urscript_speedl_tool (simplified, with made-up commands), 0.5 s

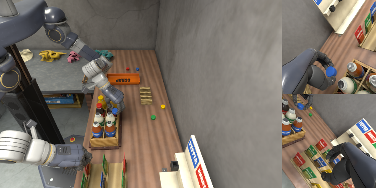R -208 590 285, 0 100 -1, 91 0 42, 37, tips 15 21 125, 23 73 125, 6 73 126, -10 40 66, -21 39 60. L -109 638 593, 0 100 0, -92 0 39, 23, tips 14 -26 124, 24 -65 125, 6 -64 125, -10 -43 56, -22 -41 51. Base. Camera 834, 2 66 75, 100 -4 0

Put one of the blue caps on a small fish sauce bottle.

right: speedl(in_tool([-0.001, 0.000, 0.000, 0.00, 0.00, 0.00]), a=5)
right: rq_move(155)
right: set_thumb([0.000, 0.000, 0.000])
right: set_index([0.000, 0.000, 0.000])
right: set_middle([0.000, 0.000, 0.000])
right: set_ring([0.000, 0.000, 0.000])
right: set_little([0.000, 0.000, 0.000])
left: speedl(in_tool([0.104, 0.004, 0.025, 0.00, 0.00, 0.00]), a=5)
left: rq_move(234)
left: set_thumb([0.000, 0.000, 0.000])
left: set_index([0.000, 0.000, 0.000])
left: set_middle([0.000, 0.000, 0.000])
left: set_ring([0.000, 0.000, 0.000])
left: set_little([0.000, 0.000, 0.000])
set_base([0.000, 0.000, 0.000])
